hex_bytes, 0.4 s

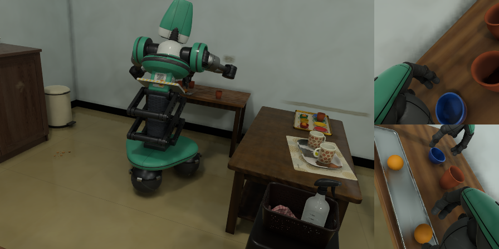R 34 619 2382, 0 100 0, -34 0 94, 48, tips 15 16 124, 23 78 125, 6 79 125, -10 40 66, -21 39 60. L -98 623 2592, -1 100 0, -49 0 -87, 75, tips 15 -2 124, 24 -93 125, 6 -92 125, -10 -40 66, -21 -39 60. Base. Camera 1183, 3 38 93, 100 -8 0

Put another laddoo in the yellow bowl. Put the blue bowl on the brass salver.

80380198180E8047FD9EA8018258048007CB8038007C880280080681580580080C7FD80C9B57FF7F880C52C8027FA7FD7FF8257FC7FF83880080180081C800800800800800800
